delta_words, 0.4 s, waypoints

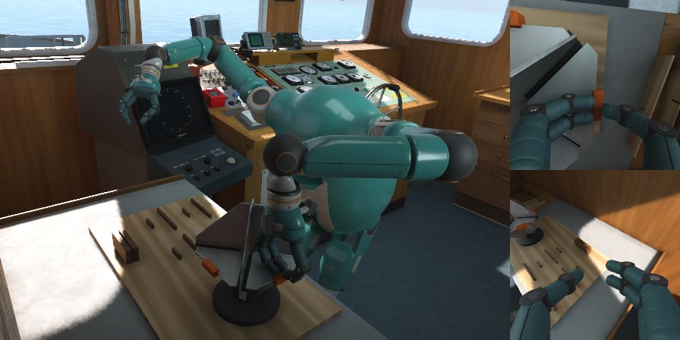R -329 340 1067, -10 64 -77, -99 0 13, 30, tips 0 -24 146, 12 23 146, -12 23 146. L 76 470 567, 6 100 -7, 60 -9 -79, 8, tips 0 16 131, 12 -9 131, -12 -9 131. Base. Camera 625, 2 41 91, 100 -5 0

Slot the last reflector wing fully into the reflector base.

R right 0 close 1t500500499i500500500m500500500 L down 8 tipaway 0 close 8t500491495i500505497m500508495
